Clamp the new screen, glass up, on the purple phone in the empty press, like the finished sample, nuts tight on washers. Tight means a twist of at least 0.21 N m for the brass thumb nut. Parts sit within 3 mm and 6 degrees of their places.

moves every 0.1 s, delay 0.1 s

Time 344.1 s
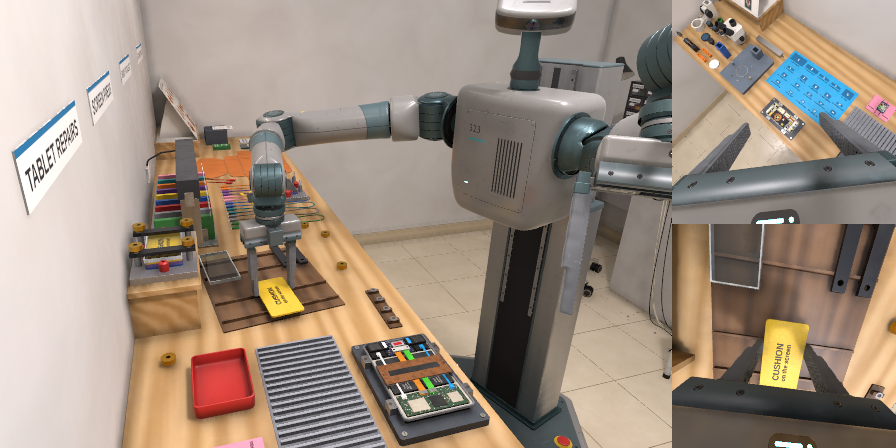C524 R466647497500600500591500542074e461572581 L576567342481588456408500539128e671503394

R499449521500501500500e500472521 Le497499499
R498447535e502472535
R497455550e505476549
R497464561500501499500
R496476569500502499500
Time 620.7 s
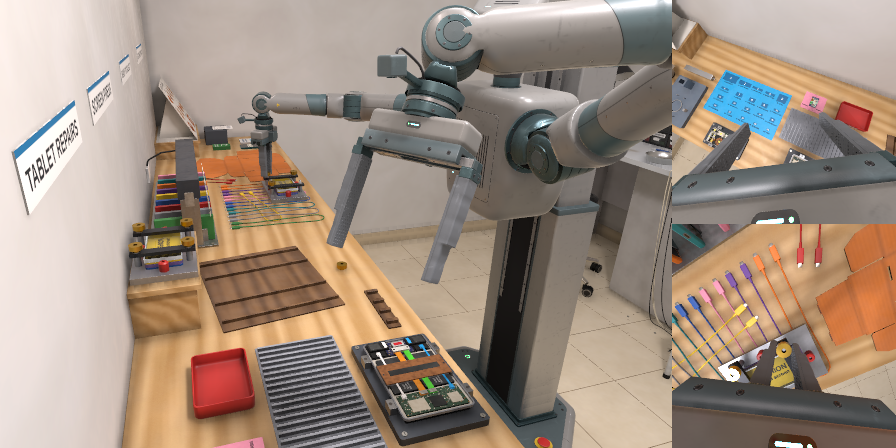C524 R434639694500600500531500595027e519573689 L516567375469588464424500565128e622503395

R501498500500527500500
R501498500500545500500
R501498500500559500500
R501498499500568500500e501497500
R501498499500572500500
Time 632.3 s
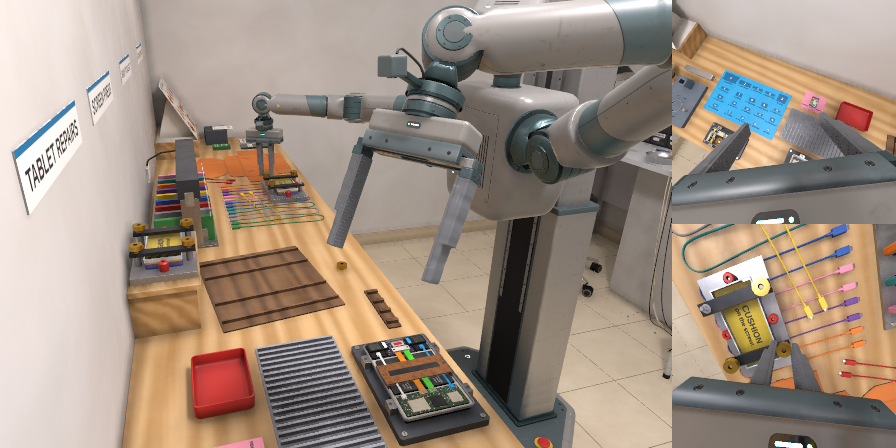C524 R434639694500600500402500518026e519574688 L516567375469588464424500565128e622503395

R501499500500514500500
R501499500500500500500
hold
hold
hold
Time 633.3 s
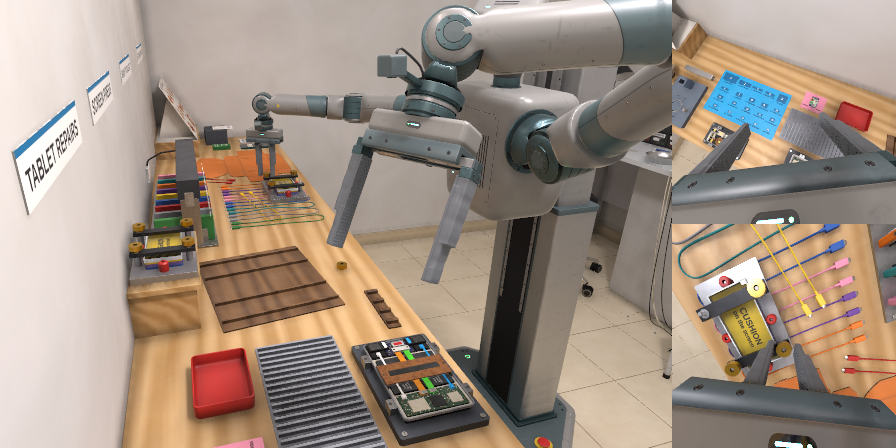C524 R434639694501600500403501523036e519574688 L516567375469588464424500565128e622503395

R501498500
R501493500500499500500
R501486500500497500500
R502477497500493500500
R504469493500488501505
R507466487500482501500
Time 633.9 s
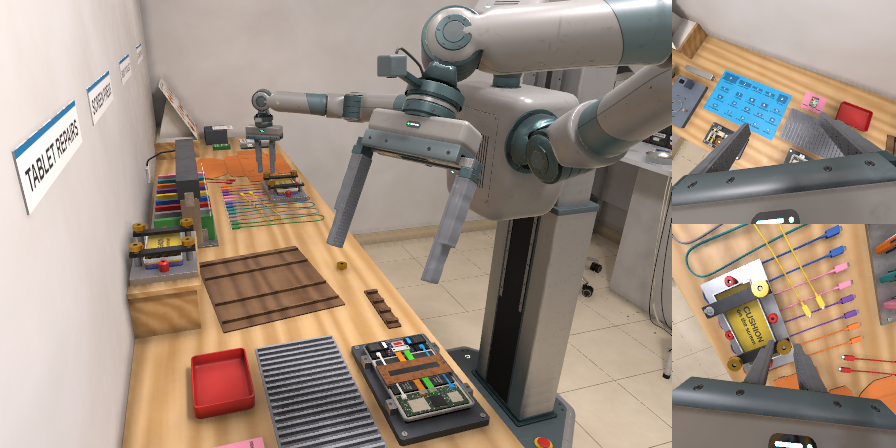C524 R434636694501600500402501520036e519574688 L516567375469588464424500565128e622503395

R510469481500478500500
R513475475500476500500
R514482470500475500500
R515488468500475500500
R516493467500475500500
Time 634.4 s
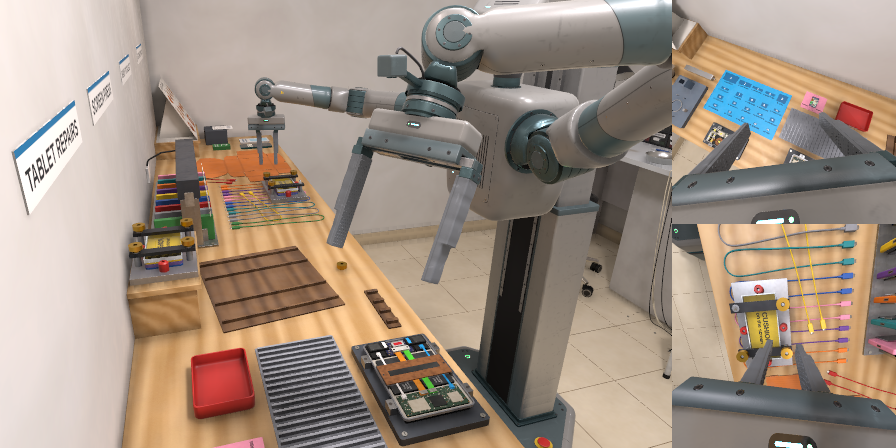C524 R438625685500600500401500489041e522570691 L516567375469588464424500565128e622503395

R516496466499475499500
R516498466499475499500
R516498466499475499500
R516499466500475500500
R516499466500475500500
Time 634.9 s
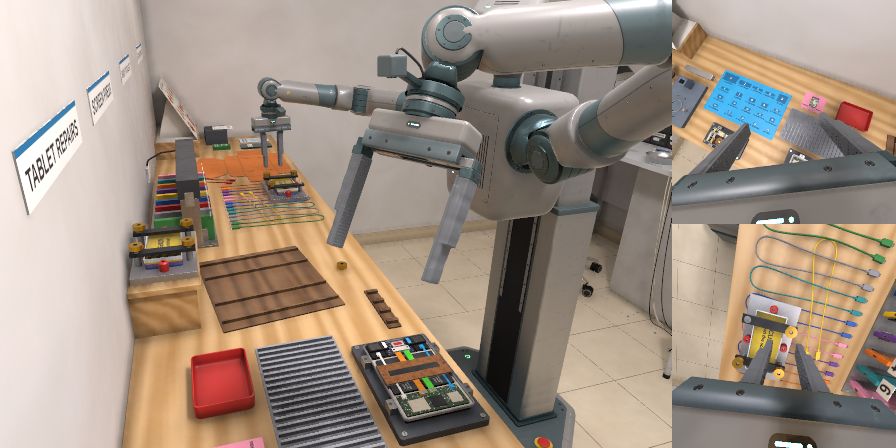C524 R444624673501600500409501459041e525568693 L516567375469588464424500565128e622503395

R516499466500475500500
R516499466499475500500
R516499466499475500500
R516499466499474500500
R516499466500474499500
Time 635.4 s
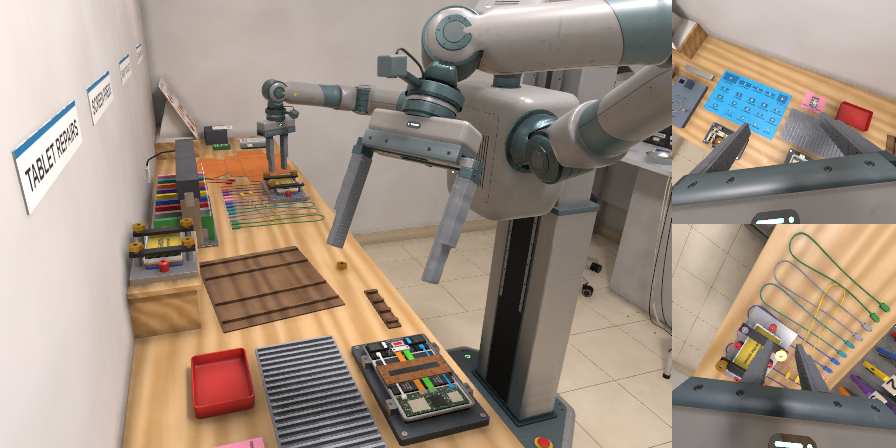C524 R450624660500600501428500430041e527568694 L516567375469588464424500565128e622503395

R516499466500474499500
R516499466500475499500
R516499466499475500500
R516499466499475500500
R516499466499475500500
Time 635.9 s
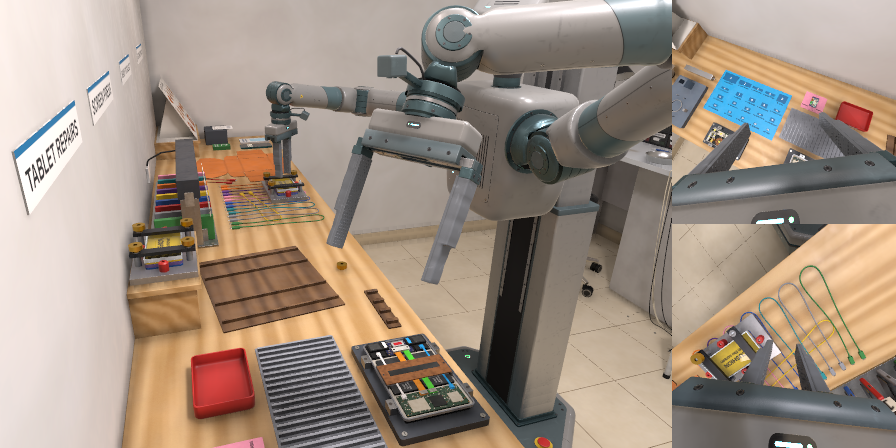C524 R456624646500600501460501408041e525569693 L516567375469588464424500565128e622503395

R515499466500475500500
R515499467500475500500
R515499467500475500500
R516499467500475500500
R516499466499475499500
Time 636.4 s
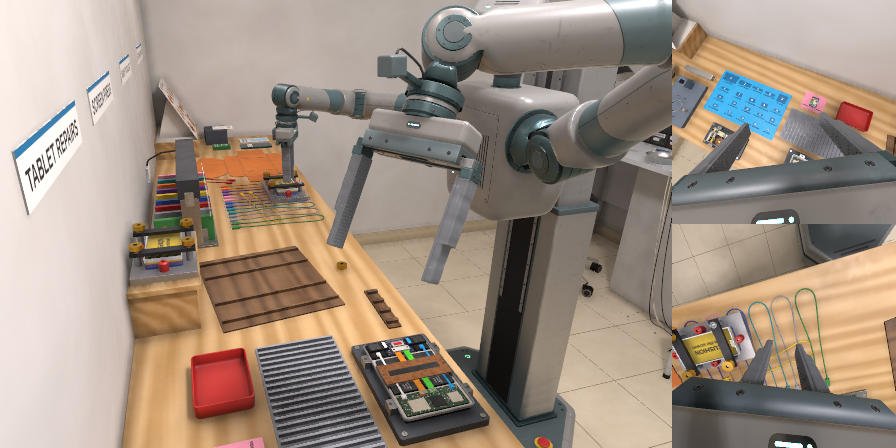C524 R462624632500600501493501400041e522571691 L516567375469588464424500565128e622503395

R516499466499474499500e485505490
R516500466499474499500e484507488
R516499467500475500500e483507487
R516499466500475500500
R516499467500475500500
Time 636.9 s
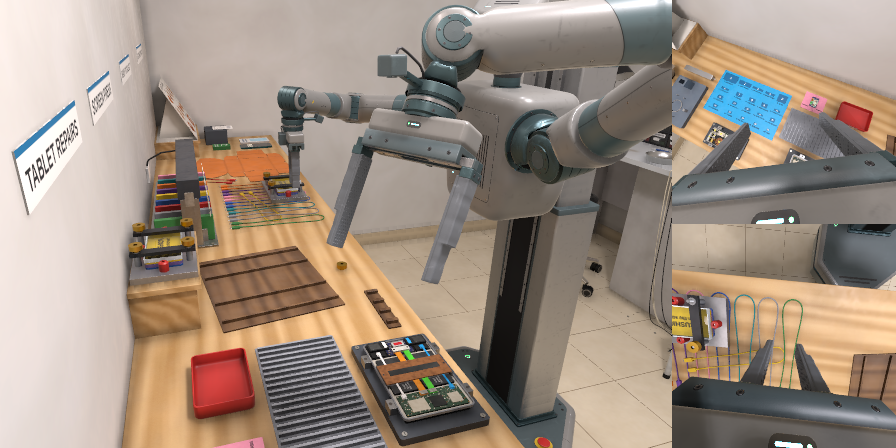C524 R468624619500600501528501404041e517574687 L516567375469588464424500565128e622503395

R515499466500475500500
R516500467500475500500
R516500466499475500500e480507482
R515500467499475500500e480501482
R515499469500476499500e480501483
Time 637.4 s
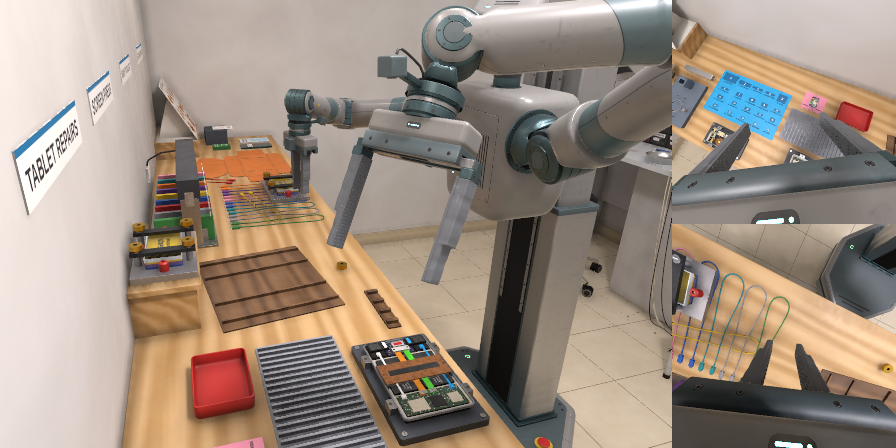C524 R474624606500600501559501419041e509578681 L516567375469588464424500565128e622503395

R513499473500479499500e482502484
R510499479500484499500
R507499486499490500500
hold
hold
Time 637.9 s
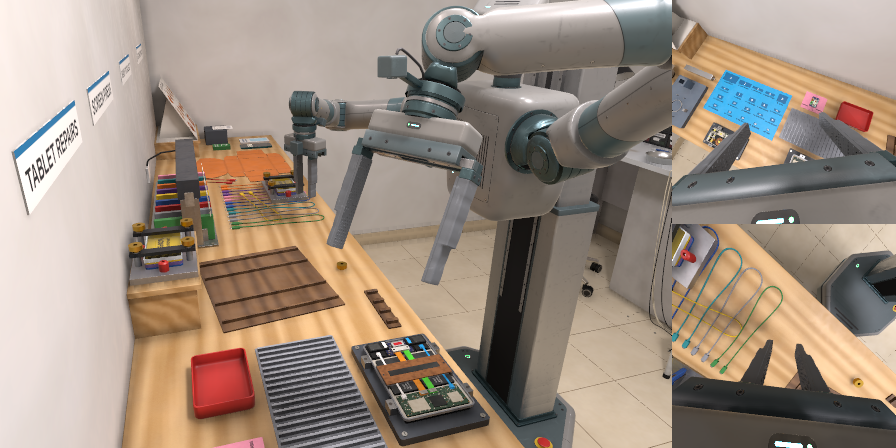C524 R478624597500600501576501435041e503578675 L516567375469588464424500565128e622503395

R501499500500499500500
hold
hold
hold
hold
R501500501
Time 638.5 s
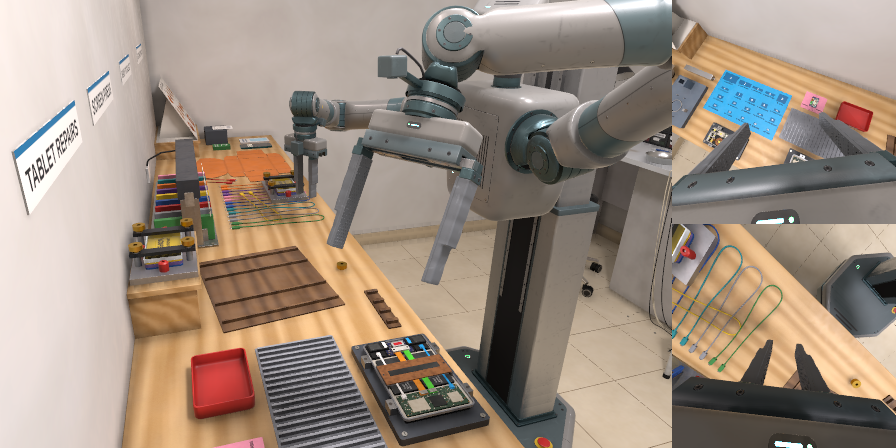C524 R478624596500600501577500436041e503579674 L516567375469588464424500565128e622503395

hold
hold
R501500501
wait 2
R502499497500497500500
R504499492500494500500e494497495
R508499484500488500500e489494491
R511499477500482500500e484494485
R514499471500478500500e480491481
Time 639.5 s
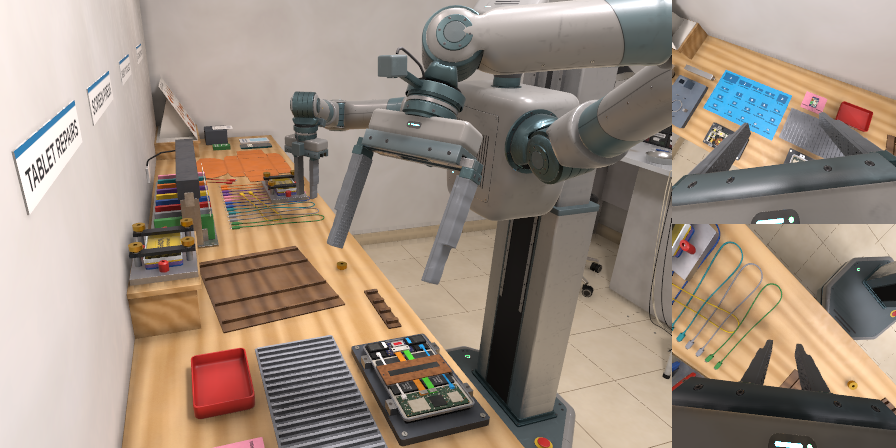C524 R479624594500600501580500441041e501578673 L516567375469588464424500565128e622503395

R515499467500475500500e477493476
R516499466500475500500
R516500466500474500500e476496470
R516500466499474500500e478493472
R516499466499474500500e478493470
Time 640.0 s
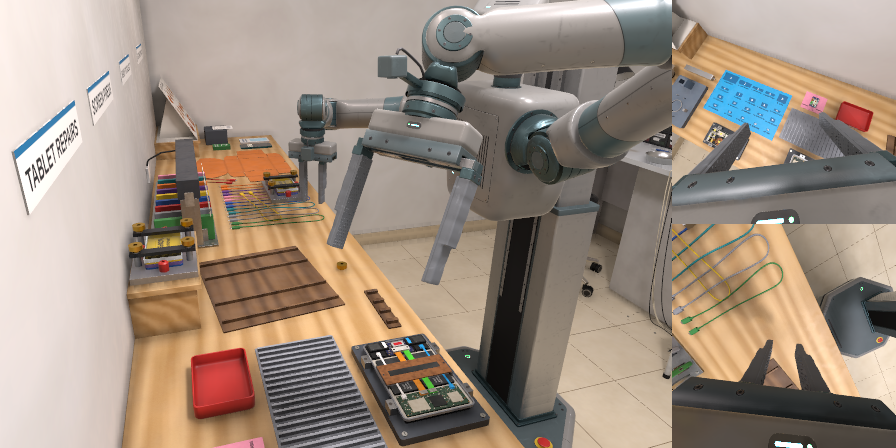C524 R485624582500600501595501469041e493576664 L516567375469588464424500565128e622503395

R516499466499474499500
R517499466500474499500e478496466
R516499466500474500500e478489464
R516499466500474500500e479490464
R516500466500474500500
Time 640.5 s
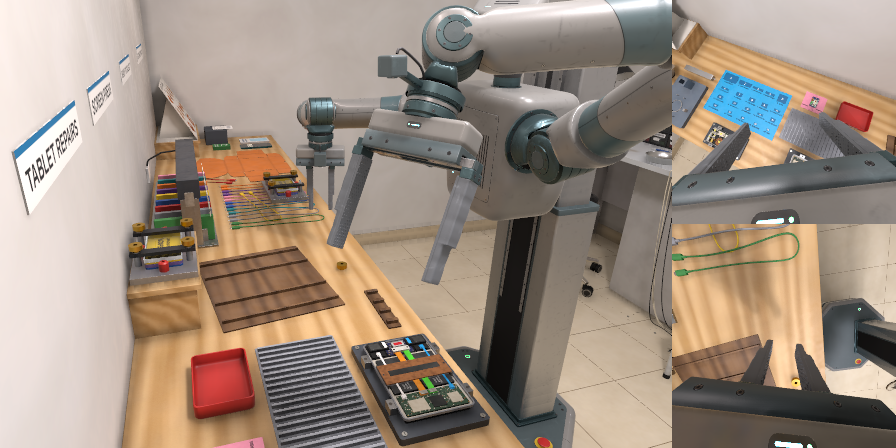C524 R491624568500600501600500505041e484573651 L516567375469588464424500565128e622503395

R516499466500474500500
R516500466499474500500
R516500466499474500500
R516501466499474499500e487498459
R516502466500474499500e486488461
